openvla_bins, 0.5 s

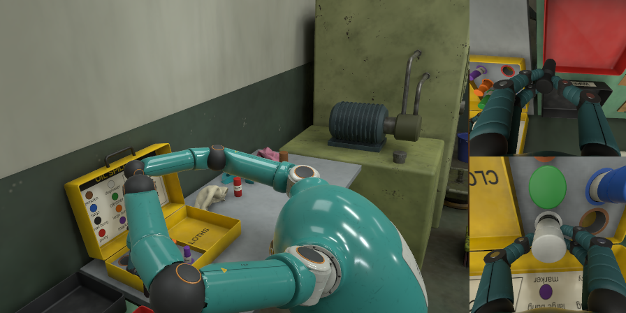R -313 266 1289, 5 93 36, -53 33 -78, 35, tips 0 -27 145, 12 27 147, -12 25 146. L -223 288 926, -4 91 42, -52 34 -78, 7, tips 0 12 145, 12 -14 146, -12 -9 147. Base. Camera 1643, -6 -93 -37

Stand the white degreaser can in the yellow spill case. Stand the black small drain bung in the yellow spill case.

128 128 127 128 128 128 112 128 114 130 128 142 129 128 141 129 128 128 128 128 128 128 0 128 128 128 128 128 128 128 128 128 128 128 128
